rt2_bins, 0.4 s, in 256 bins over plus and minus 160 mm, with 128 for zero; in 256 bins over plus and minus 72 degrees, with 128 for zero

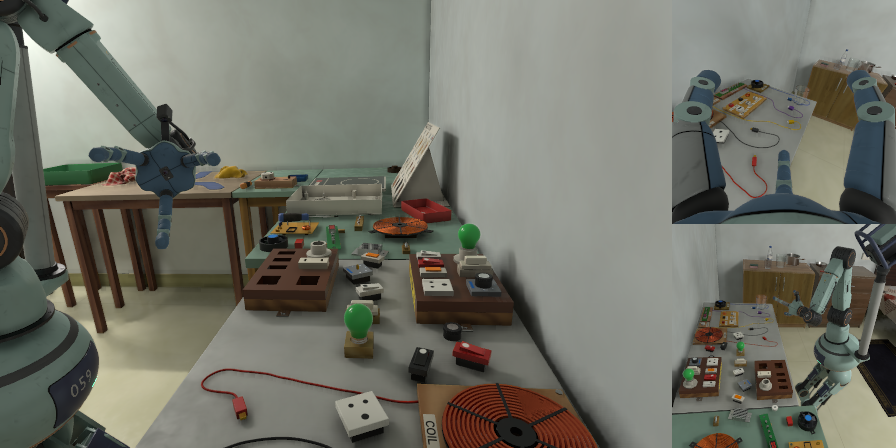R 309 -105 317, 21 -97 -7, -91 -17 -38, 142, tips 0 -82 147, 71 41 147, -71 41 147. Base. Camera 512 -659 416, 7 95 -29, 100 -9 -5

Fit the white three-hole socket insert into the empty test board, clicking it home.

0 128 128 128 128 128 128 0 128 128 128 128 128 128 128 128 128 137 126 126
